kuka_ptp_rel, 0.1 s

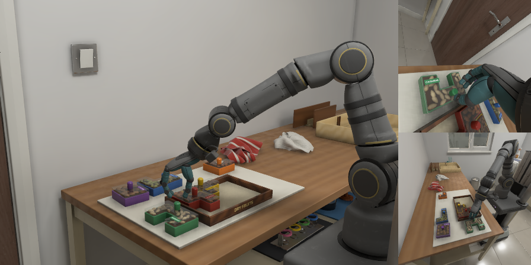R joints 9 14 43 113 -19 20 11, 450 251 86, 0 0 -100, 82 57 0, 25, tips 12 21 104, 20 58 105, 5 58 105. Torso joints 448. Base. Camera -282 884 498, 70 -67 -25, -69 -72 1

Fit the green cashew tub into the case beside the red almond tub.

PTP_REL {A1 -0.29, A2 0.21, A3 -0.30, A4 0.07, A5 -0.37, A6 -0.25, A7 0.29}
